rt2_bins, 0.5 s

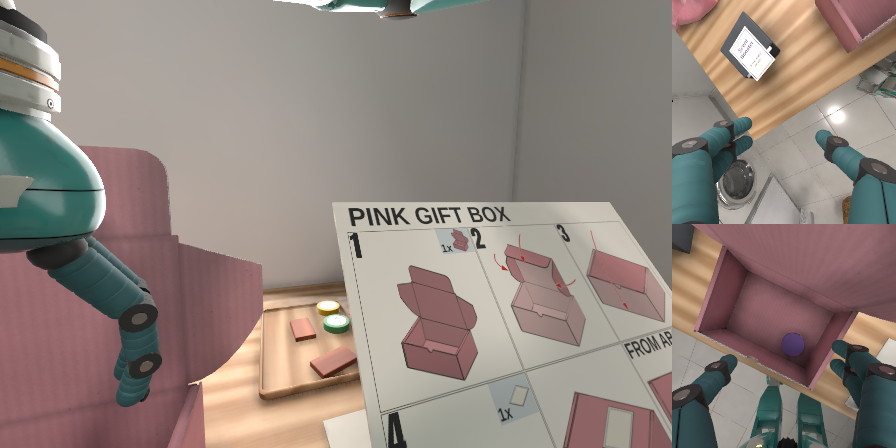R 369 -4 161, 16 9 -98, 6 -100 -8, 104, tips 0 -61 146, 12 60 147, -12 60 147. L 422 334 261, 27 8 -96, -87 -40 -28, 69, tips 0 44 145, 12 -43 147, -12 -43 147. Base. Head -43 5. Camera 175 -63 266, 73 -68 -9, -68 -73 0

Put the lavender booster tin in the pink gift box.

0 128 131 114 124 139 96 43 128 128 128 128 128 128 128 128 128 128 128 128 128 128 128 114 128 128 128 128 128 128 128 128 128 128 128 128 128 128
